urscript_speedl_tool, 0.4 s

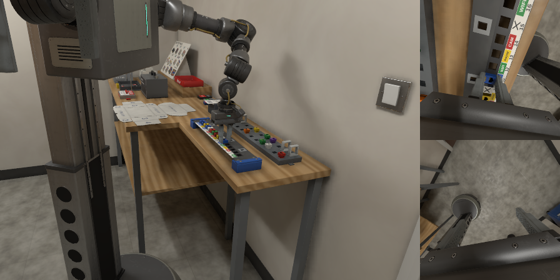R -160 32 310, 0 100 0, -24 0 -97, 110. L 74 430 1091, 0 100 0, -93 0 -37, 22. Base. Camera 479, 1 37 93, 100 -3 0

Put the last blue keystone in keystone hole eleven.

speedl(in_tool([0.000, 0.000, 0.000, 0.00, 0.00, 0.00]), a=5) # right
rq_move(0) # right
speedl(in_tool([-0.001, 0.000, -0.015, 0.00, 0.00, 0.00]), a=5) # left
rq_move(177) # left
set_base([0.000, 0.000, 0.000])
